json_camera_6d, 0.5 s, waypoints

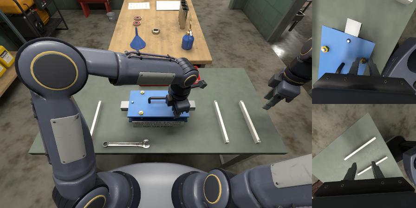R 429 -10 539, 0 57 82, -50 71 -50, 45. L 84 34 603, 1 57 82, 23 80 -56, 28. Base. Head 0 55. Camera 1453, 0 -57 -82
{"right": {"position": [0.429, -0.010, 0.539], "rotation": [0.866, 0.408, -0.289, -0.500, 0.711, -0.495], "gripper": 0.045}, "left": {"position": [0.084, 0.034, 0.603], "rotation": [0.972, -0.197, 0.128, 0.235, 0.797, -0.556], "gripper": 0.028}, "base": [0.000, 0.000, 0.000], "head": [0.001, 0.962]}

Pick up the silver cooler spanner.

{"right": {"position": [0.392, -0.001, 0.538], "rotation": [0.885, 0.380, -0.269, -0.466, 0.725, -0.507], "gripper": 0.045}, "left": {"position": [0.082, 0.026, 0.592], "rotation": [0.973, -0.193, 0.126, 0.231, 0.798, -0.556], "gripper": 0.028}, "base": [0.000, 0.000, 0.000], "head": [0.002, 0.961]}
